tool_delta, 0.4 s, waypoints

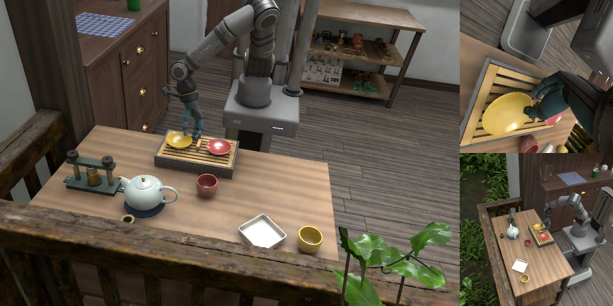R -74 696 998, -12 70 -71, 65 59 47, 28, tips 13 19 105, 18 60 106, 3 60 105. Base. Camera 768, 6 61 79, 100 -9 0

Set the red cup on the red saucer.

R478493476502512507553t500471499i500528499m500529500 B500501500
